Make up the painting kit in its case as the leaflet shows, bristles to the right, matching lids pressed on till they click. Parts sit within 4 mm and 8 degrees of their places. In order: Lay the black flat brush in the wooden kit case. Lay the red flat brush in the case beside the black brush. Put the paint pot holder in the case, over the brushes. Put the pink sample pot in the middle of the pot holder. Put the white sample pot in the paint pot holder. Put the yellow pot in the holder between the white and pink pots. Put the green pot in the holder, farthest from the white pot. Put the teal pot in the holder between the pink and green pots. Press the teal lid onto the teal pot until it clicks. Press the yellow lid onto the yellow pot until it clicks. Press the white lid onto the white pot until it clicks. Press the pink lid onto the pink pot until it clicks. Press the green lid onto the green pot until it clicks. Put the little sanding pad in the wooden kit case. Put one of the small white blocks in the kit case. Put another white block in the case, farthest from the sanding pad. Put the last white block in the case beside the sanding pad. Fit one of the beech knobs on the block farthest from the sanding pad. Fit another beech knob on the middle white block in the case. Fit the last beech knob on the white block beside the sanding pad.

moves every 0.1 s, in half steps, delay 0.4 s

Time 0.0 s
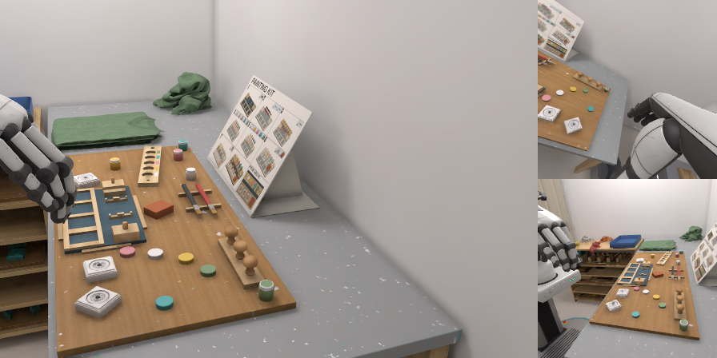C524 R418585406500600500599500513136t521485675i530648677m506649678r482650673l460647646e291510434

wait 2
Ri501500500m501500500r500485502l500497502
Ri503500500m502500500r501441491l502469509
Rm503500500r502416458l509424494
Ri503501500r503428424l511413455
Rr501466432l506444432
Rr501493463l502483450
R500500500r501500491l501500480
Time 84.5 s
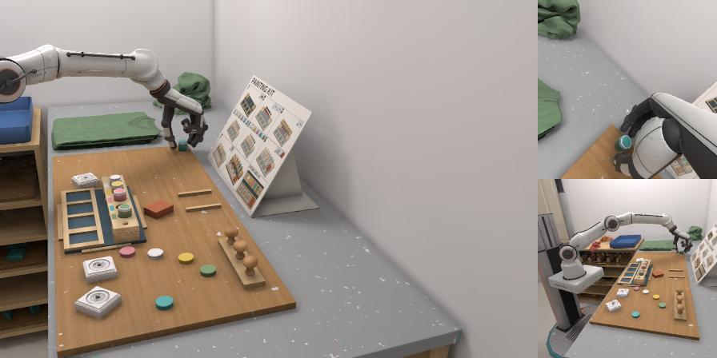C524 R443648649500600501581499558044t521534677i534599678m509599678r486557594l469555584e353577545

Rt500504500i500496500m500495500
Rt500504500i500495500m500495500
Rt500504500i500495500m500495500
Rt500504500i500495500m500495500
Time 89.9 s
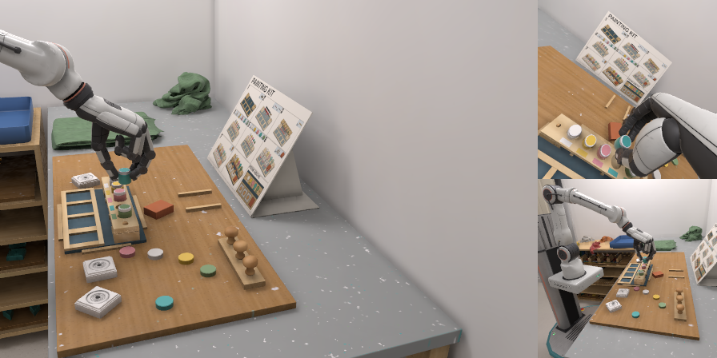C524 R425628526501600501594499535022t522544676i534588678m509587678r486561580l469560572e304527482

hold
R499502499
R500506497
R500510497
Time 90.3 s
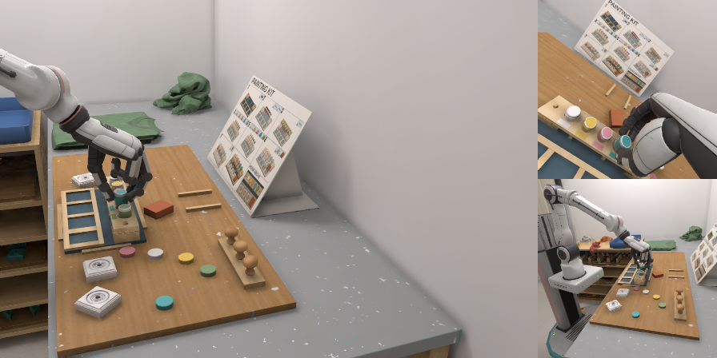C524 R425635523501600500594499535022t521544676i534588678m509587678r486561580l469560572e306527483

R499512499
R500510500
R500510500
R499512499
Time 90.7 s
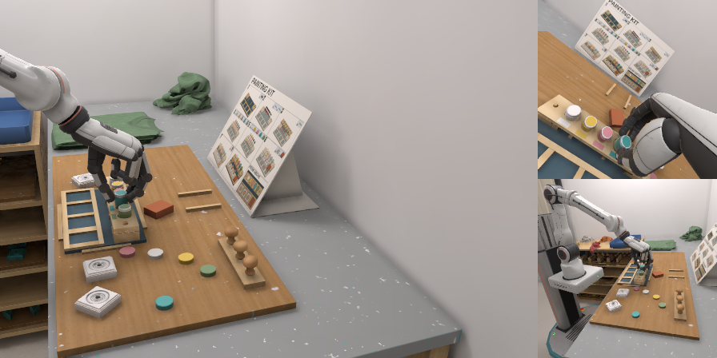C524 R425636522501600500594499535022t521544676i534587678m509587678r486561580l469560572e306527483

R499510499
R499506499
R499498499
hold
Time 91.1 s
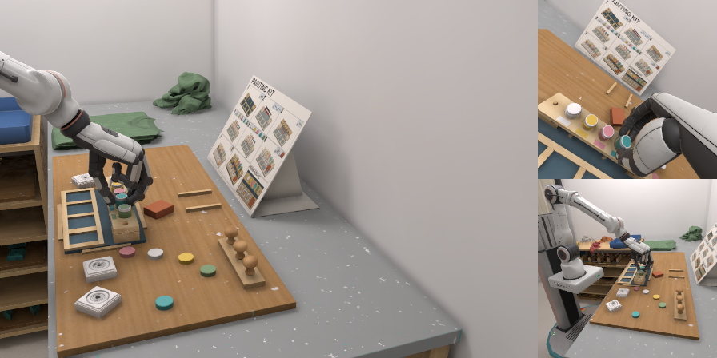C524 R425639522501600500594499535022t521544676i534587678m509587678r486561580l469560572e308527483

hold
hold
hold
Rt501509498m500494498
Rt501508498m500495498
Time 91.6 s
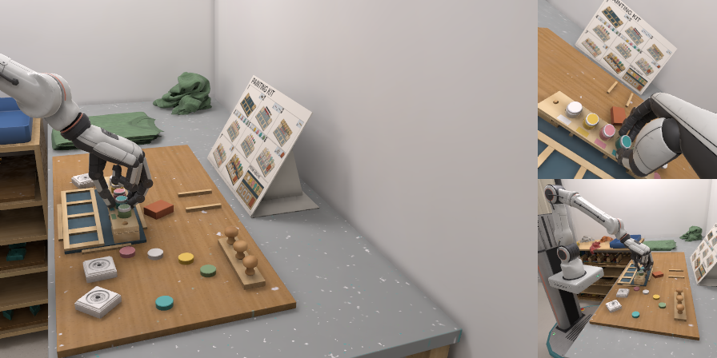C524 R425640522501600500594499535022t521544676i534587678m509587678r486561580l469560572e308527483

Rt500503499i500499499m500498499
Rt500499500i500501500m500501500
Rt500499500
Rt500498500i500502500m500502500
Rt500498500i500503500m500502500
Rt500495500i500505500m500505500r500500501l500500501
Rt500495500i500506500m500507500r500500504l500499502
Rr500499506l501497507
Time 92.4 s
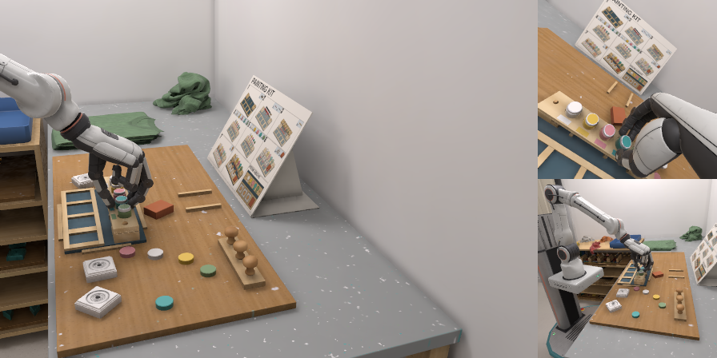C524 R425640522501600500594499535025t521542677i534589678m509589678r486561580l469560572e308527483

Rr500497510l502495507
R499498499t501500500l501498507
R499480499r500500504
R500456497r500500503l500501504
